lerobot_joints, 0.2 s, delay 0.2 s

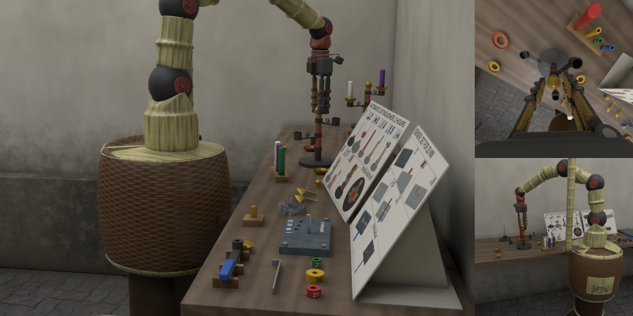R joints -65 9 46 64 0 61 -167, 299 570 208, 0 0 -100, 79 -61 1, 38. Torso joints 262. Camera 945 -1457 499, -42 88 -22, 90 43 -1
{"j1.pos": -64.9, "j2.pos": 9.0, "j3.pos": 45.5, "j4.pos": 64.0, "j5.pos": -0.4, "j6.pos": 61.3, "j7.pos": -167.3, "grip.pos": 29, "t1.pos": 262.0}

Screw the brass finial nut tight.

{"j1.pos": -64.9, "j2.pos": 9.2, "j3.pos": 45.4, "j4.pos": 63.8, "j5.pos": -0.3, "j6.pos": 61.5, "j7.pos": -167.6, "grip.pos": 15, "t1.pos": 262.0}
